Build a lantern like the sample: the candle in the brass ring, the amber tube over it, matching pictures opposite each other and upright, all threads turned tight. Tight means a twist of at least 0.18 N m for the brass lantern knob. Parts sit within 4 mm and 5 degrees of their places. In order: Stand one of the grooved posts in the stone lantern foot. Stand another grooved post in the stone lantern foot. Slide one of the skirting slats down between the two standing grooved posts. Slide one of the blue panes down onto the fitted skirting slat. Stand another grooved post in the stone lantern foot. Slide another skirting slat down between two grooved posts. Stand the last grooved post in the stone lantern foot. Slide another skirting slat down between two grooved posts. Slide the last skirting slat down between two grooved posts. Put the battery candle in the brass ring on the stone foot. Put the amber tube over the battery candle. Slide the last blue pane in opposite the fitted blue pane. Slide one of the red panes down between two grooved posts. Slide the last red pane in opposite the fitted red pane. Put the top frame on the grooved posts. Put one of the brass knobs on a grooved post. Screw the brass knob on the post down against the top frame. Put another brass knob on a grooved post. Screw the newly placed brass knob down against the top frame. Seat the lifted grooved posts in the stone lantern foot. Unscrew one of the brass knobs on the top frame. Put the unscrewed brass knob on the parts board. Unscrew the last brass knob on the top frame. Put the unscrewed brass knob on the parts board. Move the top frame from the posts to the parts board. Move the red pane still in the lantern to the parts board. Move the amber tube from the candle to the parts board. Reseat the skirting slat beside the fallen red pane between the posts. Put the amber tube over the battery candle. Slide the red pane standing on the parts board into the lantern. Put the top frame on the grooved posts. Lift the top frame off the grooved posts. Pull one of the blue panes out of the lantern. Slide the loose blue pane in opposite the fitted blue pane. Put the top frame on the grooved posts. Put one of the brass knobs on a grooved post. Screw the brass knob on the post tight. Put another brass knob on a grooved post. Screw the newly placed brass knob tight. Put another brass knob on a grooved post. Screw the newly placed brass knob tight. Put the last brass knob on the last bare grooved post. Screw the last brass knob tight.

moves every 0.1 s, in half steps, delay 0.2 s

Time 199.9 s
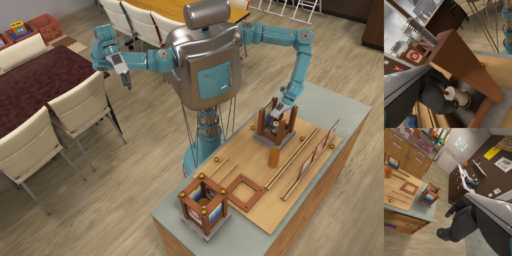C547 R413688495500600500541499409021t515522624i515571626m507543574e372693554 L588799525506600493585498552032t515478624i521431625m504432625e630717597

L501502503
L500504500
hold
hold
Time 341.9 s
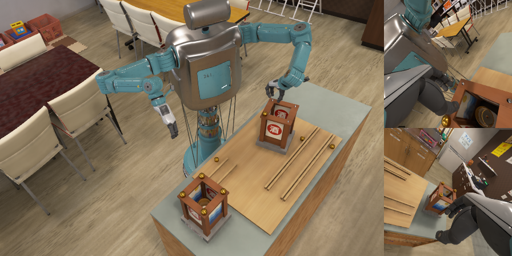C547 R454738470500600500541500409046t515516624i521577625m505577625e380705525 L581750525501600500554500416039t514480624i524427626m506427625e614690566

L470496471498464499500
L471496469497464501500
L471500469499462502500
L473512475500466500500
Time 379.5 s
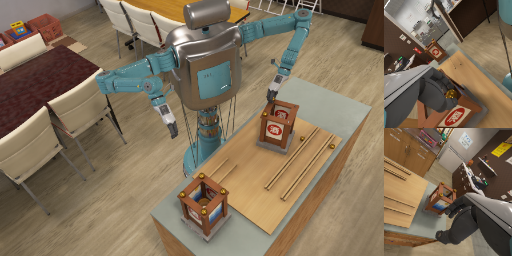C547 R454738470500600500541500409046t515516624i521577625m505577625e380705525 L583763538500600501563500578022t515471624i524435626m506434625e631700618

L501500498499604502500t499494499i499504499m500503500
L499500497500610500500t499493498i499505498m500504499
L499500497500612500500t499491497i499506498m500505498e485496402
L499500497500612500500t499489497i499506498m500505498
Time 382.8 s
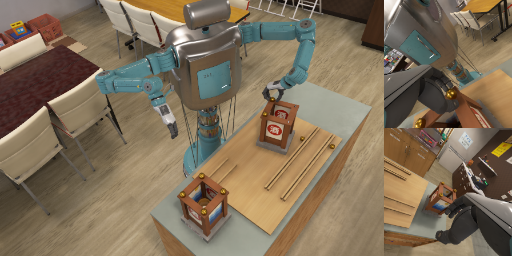C547 R454738470500600500541500409046t515516624i521577625m505577625e380704525 L583763538501600500590499455032t515477624i524430625m506430625e627696586

L499500502498388499500t500493499i499503500m500502500
L499498502497396501500t500495500i500504500m501504500
L497498501499410502500e499502562
L498500499499420502500t500498501i500504501m500504501
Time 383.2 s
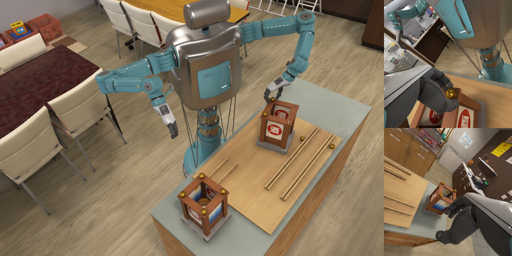C547 R454738470500600500541500409046t515516624i521577625m505577625e380704525 L583763538502600501594498535030t515475624i524430625m506430625e631697607

L499500497499448502500t500501500i500499500m499500500e501512530
L500500500499484502500t500495499i499502499m500502499
L502500501503526499500t501486496i499507498m500507497e504514491
Re501502498 L503500499501560498500t501483495i499509498m500509497e503520471
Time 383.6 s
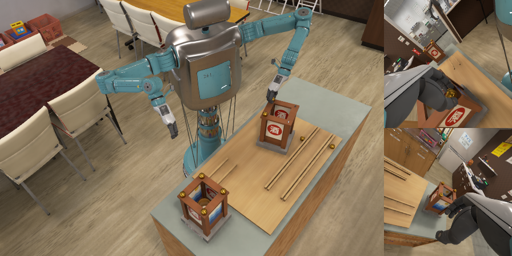C547 R454738470500600500541500409046t515516624i521577625m505577625e380704525 L583763538500600500561500579022t516471624i524434626m506434626e631698618

L501500498500582500500i499509498
L501500498499596502500
L501500498500606500500
L499500497500612500500
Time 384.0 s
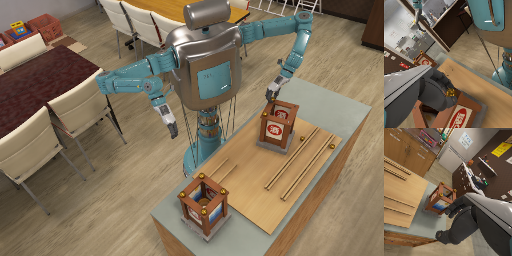C547 R454738470500600500541500409046t515516624i521577625m505577625e380705525 L583763538501600501585499553017t516468623i524436625m506436624e631701613

L498500499500612500500
L498500499500612500500e473500399
L498500499500612500500
L498500499499612497500e462484412
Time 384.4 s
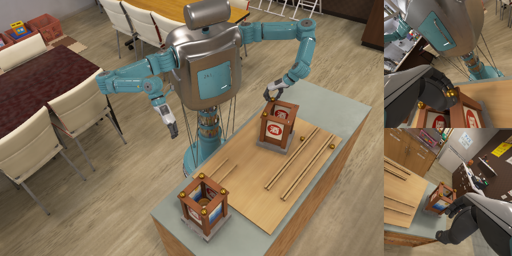C547 R455738470500600500541500409046t515516624i521577625m505577625e380705525 L583763538500600500597500476017t516468624i524436625m506436624e629702593

L500500500499612497500
L500500500499612497500e460482433
L500500500500610500500
L500500500498610499500e467476457
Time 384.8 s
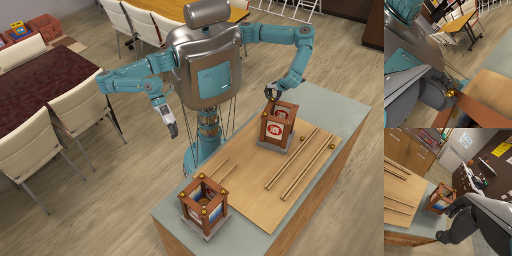C547 R454738470500600500541500409046t515516624i521577625m505577625e380704525 L583763538500600500548500412017t516468624i524436625m506436625e622700575

L500500500498612499500e470466467
L500500500501612498500e473462476
L499500502501600498500t500490497i499505498m500505498e476458484
L499500502500558500500t500497500i500501500m500501500
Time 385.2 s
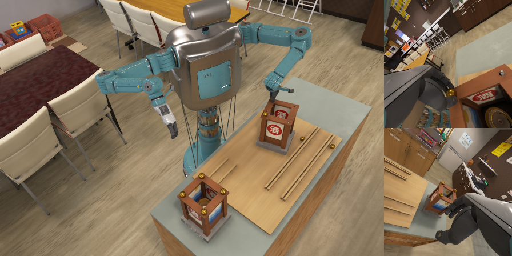C547 R454738470500600500541500409046t515516624i521577625m505577625e380705525 L583763537500600499469499405017t516468624i524436625m506436625e615695565

L500500500500506500500t500501500i500499500m500499500
L502500501499448502500t500501500i500499500m500498500e503502503
L502500501499408502500t500501500i500498500m500498500
L503500499500392500500t500502500i500498500m500497500
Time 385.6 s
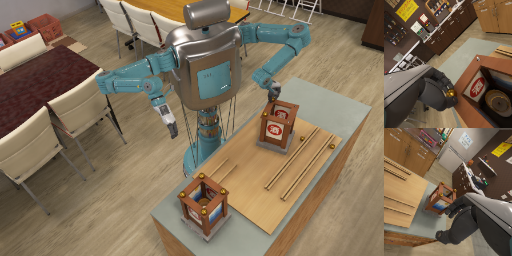C547 R454738470500600500541500409046t515516624i521577625m505577625e380705525 L583763538500600499431500427019t517469624i524435625m506435625e612690563

L501500498500388500500t500503499i500496500m500496500e524518527
L502500501500388500500i500497500m500497500e531510536
L502500501500390500500t500504500i500497500
L502502501500390500500m500499500e539508558
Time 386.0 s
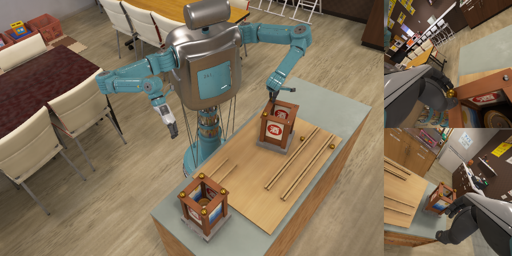C547 R454738470500600500541500409046t515516624i521577625m505577625e380704525 L583763537501600499498499400025t516472624i524433625m506432625e616693567

L502500501499390502500t499503501
Re500502500 L499498502499390502500e539502582
L499500502500390500500
L501500503500390500500m500499500e528500597
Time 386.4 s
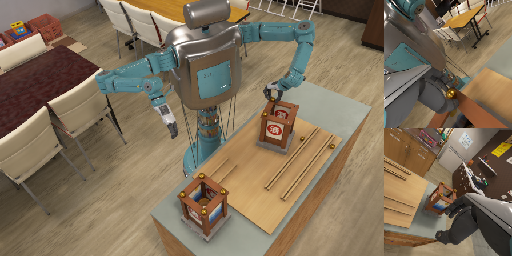C547 R454738470500600500541500409046t515516624i521577625m505577625e380704525 L583763537501600500572499431031t516476624i524430625m506430625e623695579

L502500501500390500500t500499500i500499500
L500498500499390502500t500494499i499502500m500501500e519518604
L499498502499392502500t500497500i500502500
L499500502500402500500t500496500i500504500m500504500
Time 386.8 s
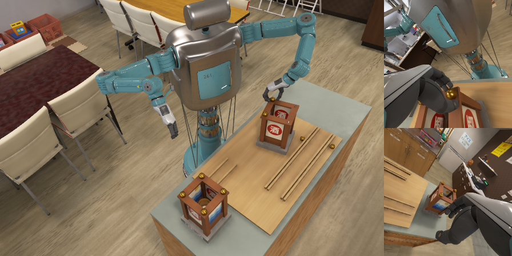C547 R454738470500600500541500409046t515516624i521577625m505577625e380705525 L583764538501600501600499505033t515477624i524430625m506429625e630695599

L497500501500414500500t500497500i500504500
L496498499499432502500t500496500i500504500m500504500
Li500504500m500504500e501512520
L503500499500504500500t500497499i500501500m500501500e503518499
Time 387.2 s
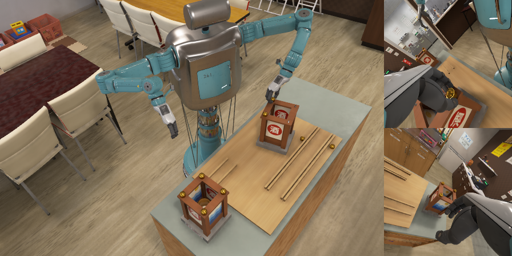C547 R454738470500600500541500409046t515516624i521577625m505577625e380705525 L583763538501600501572499570025t515472624i524433625m506433625e631698616

Re501498498 L504502500503546499500t501491498i499503499m500503499e504520480
L503502499502574501500t501485496i499506498m500505498
L500502500499592502500t501487496i499507498m500506498
L498500499500604500500t500486496i499509498m500508498
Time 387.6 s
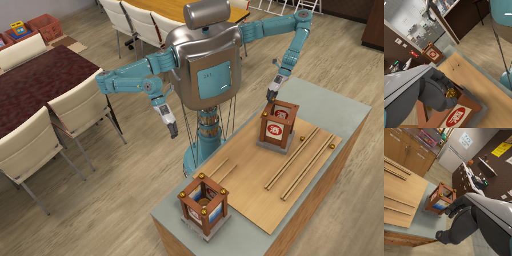C547 R454738470500600500541500409046t515516624i521577625m505577625e380704525 L583763538501600501571499570020t515469624i524435625m506435625e631701616

L499500497500610500500
L499500497500612500500t500487496m500508497
L498500499500612500500t500488496m500506497
L500500500500612500500t500490497i499506498m500505498e471500405
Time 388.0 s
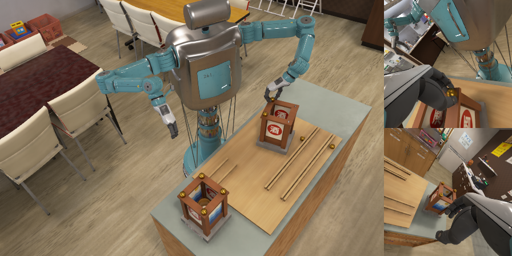C547 R454738470500600500541500409046t515516624i521577625m505577625e380704525 L583763538501600501600499505017t516468624i524436625m506436625e631702600

L500500500500612500500t500491497i499505498m500504498e464486411
L500500500499612497500t500491498m500504499
L500500500499612497500e462484432
L500500500500612500500t500489497i499506499m500505498
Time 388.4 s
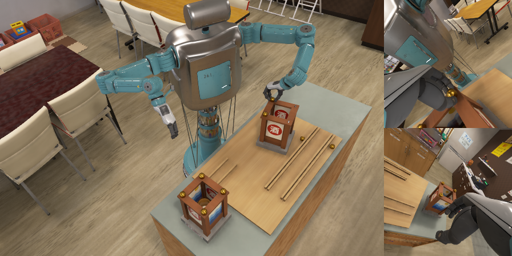C547 R454738470500600500541500409046t515516624i521577625m505577625e380704525 L583763538500600500571500430018t516469624i524436625m506436625e625702580

L498500499500610500500i499505499e465474452
L498500499500610500500e468468462
L499500502500610500500t500491497m500504498e471458469
L499500502500610500500t500492498i499504499m500504499e475458482
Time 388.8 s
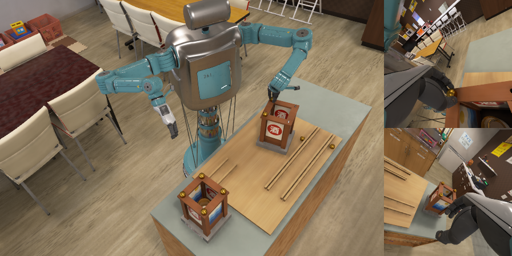C547 R454738470500600500541500409046t515516624i521577625m505577625e380704525 L583763537500600500497500400018t516468624i524436625m506436625e617698568

L499500502500578500500m500503499
L499500502500534500500i499505499m500504499
hold
Lt499492498i499504499
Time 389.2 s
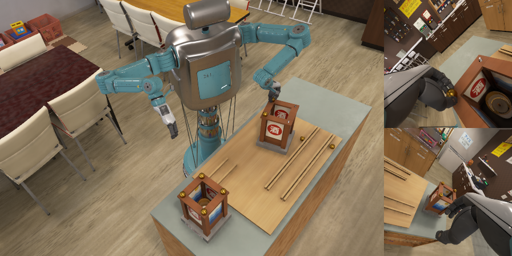C547 R454738470500600500541500409046t515516624i521577625m505577625e380704525 L583763538500600499431500428018t516469624i524436625m506436625e612691564

L500500500t499493498m500503499
L500500500500498500500t500497499i500502499m500501499
L500500500500494500500t501500500i501500500m500499500
L500500500500464500500t500501500i500499500
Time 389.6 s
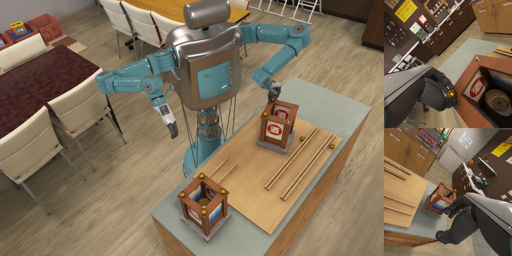C547 R454738470500600500541500409046t515516624i521577625m505577625e380704525 L583763538500600499429500430018t516469624i524436625m506436625e613691564

L500500500500422500500t500502500i500498500m500498500e505510504
L503502499500396500500t500502500i499497500m500498500
L503500499500390500500t500504500i500496500m500496500e522512521
L502500501500390500500t500506500i500495500m500496500
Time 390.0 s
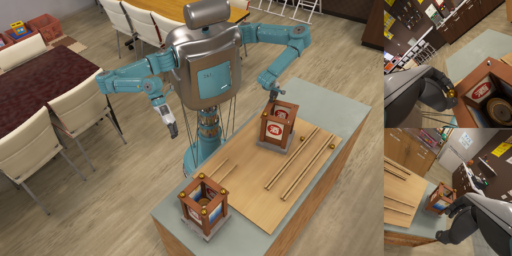C547 R454738470500600500541500409046t515516624i521577625m505577625e380705525 L583763538500600500460500408022t515472624i524434625m506434625e613692564

L500500500500390500500t500505500e534508545
L500500500500390500500
L502498501500390500500m501499500e540504567
L502500501500388500500
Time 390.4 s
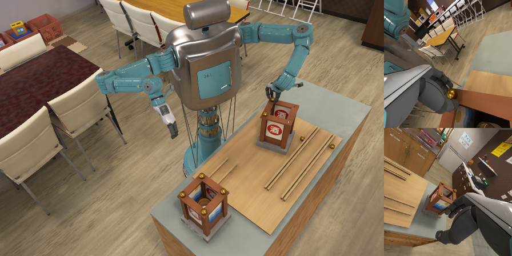C547 R454738470500600500541500409046t515516624i521577625m505577625e380705525 L583763538501600500540500408032t515477624i524430625m506430625e619695571

L501500503500388500500e540506591
L501500503500390500500
L501500503500390500500t500499500i499501500e523500599
L500500500500390500500t500497500
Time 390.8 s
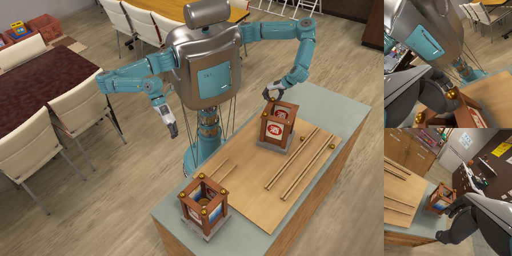C547 R454738470500600500541500409046t515516624i521577625m505577625e380704525 L583763538501600501591499458033t515477624i524429625m507429625e627696587

L498498499497390501500t500499500
L499498502497398501500t500495500i500505500m500504500
L499500502499410502500
L498500499501422503500t500496500i500505500m500504500e500512545
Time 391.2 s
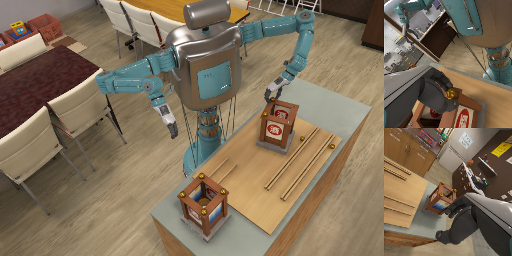C547 R454738470500600500541500409046t515516624i521577625m505577625e380705525 L583763538501600500589499545031t515476624i523430625m507429625e631697608

L498498499499452502500t500497500i500503500m500504500
L500498500500488500500t500496499m500502499e502514507
L503500499501532498500t500490498i500505499m499504499e503516486
Re501502498 L503502499501566498500t501484495i499508497m499506497e504520467
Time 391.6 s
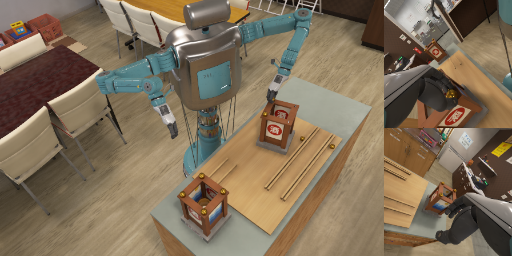C547 R454738470500600500541500409046t515516624i521577625m505577625e380705525 L583763538500600500561500580022t516471624i524435626m507434625e631699618

L501502498500586500500m500507498
L499500497502598501500t500486496i499509498m500508498
L499500497500608500500
L499500497499612502500
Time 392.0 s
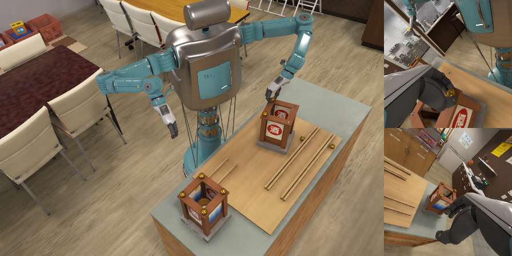C547 R455738470500600500541500409046t515516624i521577625m505577625e380705525 L583763538501600501591499542017t516468624i524437625m506435624e632702612

L501500498500612500500t500488496i498506498m500506498
L500502500500612500500t499490497i498504498m500504498
L498502499501612498500t499493498i499503499m500503499e466496405
L499500497499612497500t499494498m500502499e463484414
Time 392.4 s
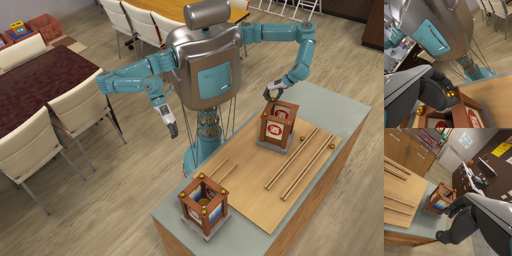C547 R454738470500600500541500409046t515516624i521577625m505577625e380705525 L583763538500600500596500472017t516469624i524438625m506436625e629703592

L501500498499612497500t499492498m500504499
L500502500499612497500i499505499e464486439
L500502500499612497500i499505498m500505498e462474444
L500500500499612497500e464458456
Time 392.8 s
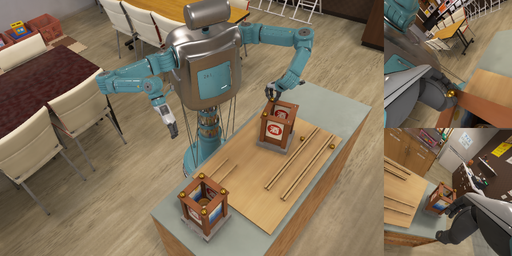C547 R454738470500600500541500409046t515516624i521577625m505577625e380705525 L583763538500600500536500407018t516469624i524437625m506435625e622702574

L500500500500612500500e469452469
L500500500500612500500t499490497e476464478
L500500500500594500500t499494498i500503499m500502499e483468489
L500500500500548500500t500499500i500501500m500501500
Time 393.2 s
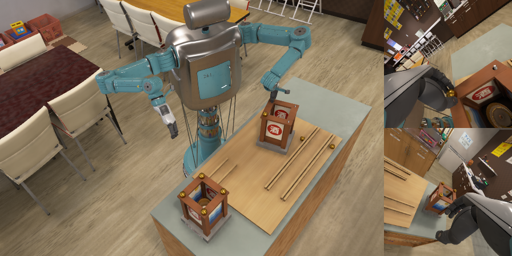C547 R454738470500600500541500409046t515516624i521577625m505577625e380704525 L583763538500600500456499410018t516469624i524438625m506436624e615695565

L500500500500494500500t500501500i500499500m500499500
L500500500500440500500t500502500i500498500m500499500
L502500501500404500500t500502500i500498500m500498500e509510510
L502500501500390500500t500502500i500497500m500497500
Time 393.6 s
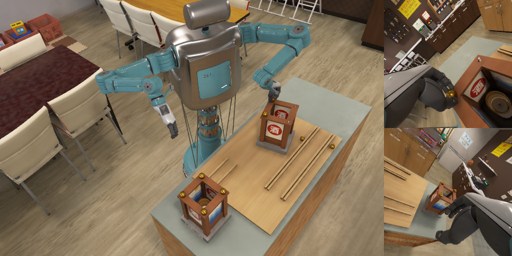C547 R454738470500600500541500409046t515516624i521577625m505577625e380704525 L583763538500600500437500422020t516471624i524436625m506435625e612691564

L500500500500388500500t500505500i500495500m500496500
L500500500500388500500m500496500e532510538
L503500499500390500500
L503500499500390500500i500498500e539504560
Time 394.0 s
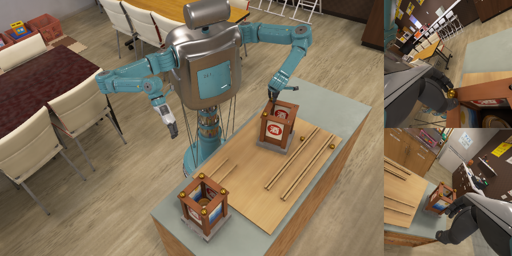C547 R454738470500600500541500409046t515516624i521577625m505577625e380704525 L583763538500600500513500401028t516475624i524432625m506431625e616694567

L501500503500390500500
L501500503500390500500t499501500
Re502500501 L502500501500390500500e534504593
L500498500500390500500
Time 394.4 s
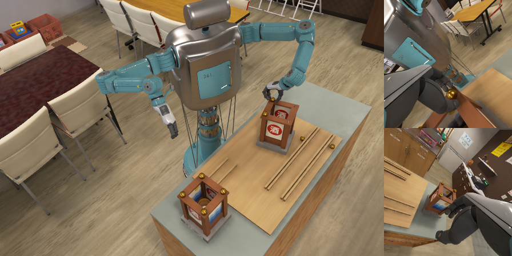C547 R454738470500600500541500409046t515516624i521577625m505577625e380705525 L583763538501600500581499441033t516477624i524429625m506429625e624695580

L499498502500388500500t500499500i500499500e521500601
L499500502499388502500t501494499i499502500m500502500
L499500502497394501500t500496500i500503500m501503500e508514594
L499500502500406500500t500496500i500504500m501504500
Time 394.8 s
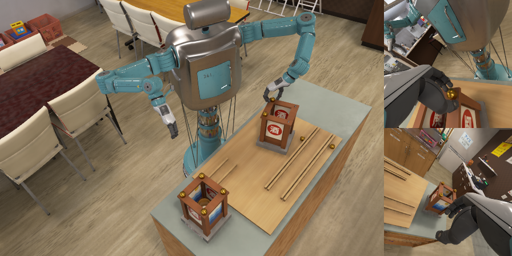C547 R454738470500600500541500409046t515516624i521577625m505577625e380705525 L583763538501600501598499520033t515477624i524429625m506429625e630696600

L498500499500416500500i500504500m500504500
L498498499499438502500t500497500i500504500m500504500
Lt500499500i500501500m500501500e500512517
L502500501500514500500t500496499i500501499m500502499e503518497
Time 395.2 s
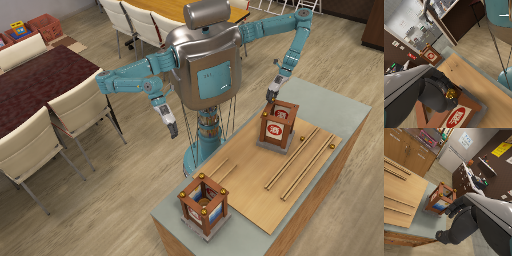C547 R454738470500600500541500409046t515516624i521577625m505577625e380705525 L583763538501600501565499576024t515472624i524434625m506434625e631698616

Re501498498 L503502499503554499500t501491498i499503499m500504499e503520475
L501502498502578501500t500495499i499502500m500503499e502520456
L499502497500596500500t500495499i499503500m500503499
L501500498500606500500t499493498i500503499m500504498
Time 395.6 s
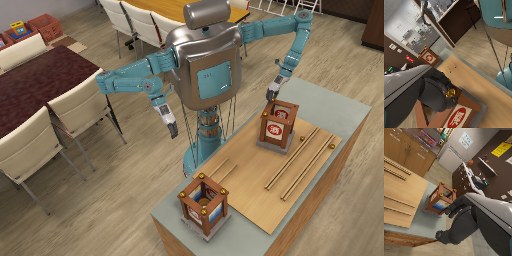C547 R454738470500600500541500409046t515516624i521577625m505577625e380705525 L583763538501600501578499562019t516469624i524435625m507435625e631701616

L499500497500612500500t499492498i500504499
L499500497499612502500t499490497i500504499m500505498
L498500499500612500500t499488497i499505499m499506498e475498400
L498500499500612500500t499488496
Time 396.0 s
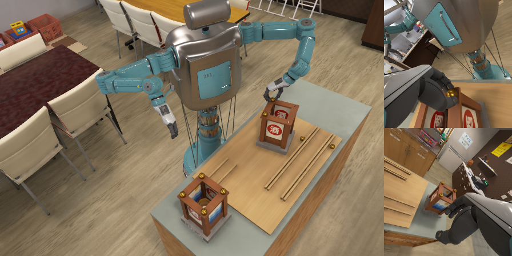C547 R454738470500600500541500409046t515516624i521577625m505577625e380705525 L583763538500600501599500490018t516469624i524436625m507435624e631703599

L499500497499612497500t499487496i499507498m500508498e464488411
L501500498499612497500e460478420
L500500500499612497500t497487496
L500500500499612497500e464486443
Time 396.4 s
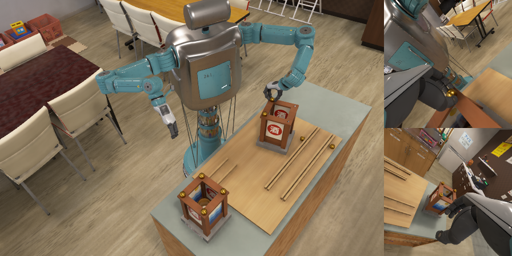C547 R455738470500600500541500409046t515516624i521577625m505577625e380705525 L583763538500600500561500421017t518468623i523436625m506436625e625703580

L500502500499612497500e465472452
L501500498499614497500t493486495e464452460
L500500500499614497500t494488496i499506498m500504498e470454471
L504500501499608497500t494487496i499508498e482466486
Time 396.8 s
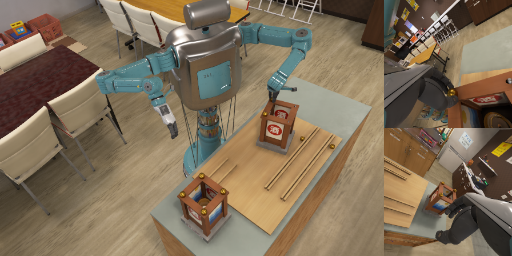C547 R454738470500600500541500409046t515516624i521577625m505577625e380705525 L582763538500600500484500401017t519469624i524435625m506438624e617699567

L505500498500570500500t498488497i499510498m500502500
L506500496500528500500t501489497m500500501
hold
Lt504494498i499506498m500499500
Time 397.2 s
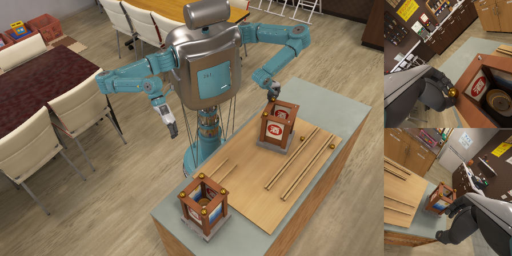C547 R454738470500600500541500409046t515516624i521577625m505577625e380705525 L582763538500600501429500429014t511466623i524435625m506441624e613692564

Lt504496499i499505499m500499500
Lt501498500i500502500
L504502495498490499500t500499500i501500500
L504502495498454499500t500501500i500499500
L503502497496412499500t501501500i500498500m500498500
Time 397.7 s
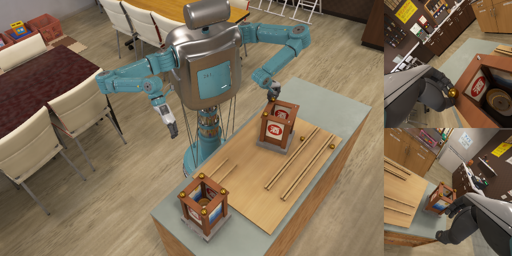C547 R454738470500600500541500409046t515516624i521577625m505577625e380705525 L582763538500600501429500430016t510467623i524434626m506440624e613692564

L503500497498390499500t502502500i500497500m500498500e517508517
L503500497498386499500t502504500i500495500m500494500
L503500497498386499500t504507500m500492500
L502500501500386500500t506508501i499498500m500492500e535510548
